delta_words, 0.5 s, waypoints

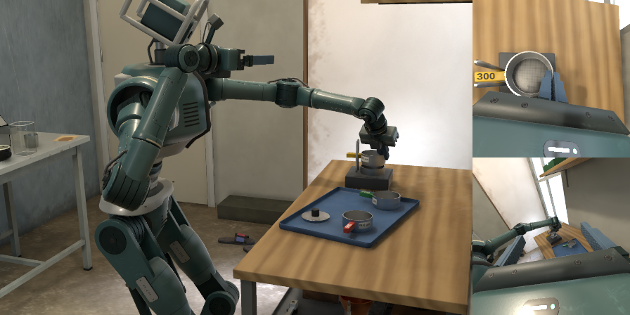R 32 146 1458, 74 7 67, 67 4 -74, 110. L 469 519 1902, 33 82 47, 83 -2 -55, 3. Base. Camera 626, -1 26 97, 100 3 0

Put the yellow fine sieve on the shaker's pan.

R right 0 L left 1 down 4 near 1 cw 1 close 3
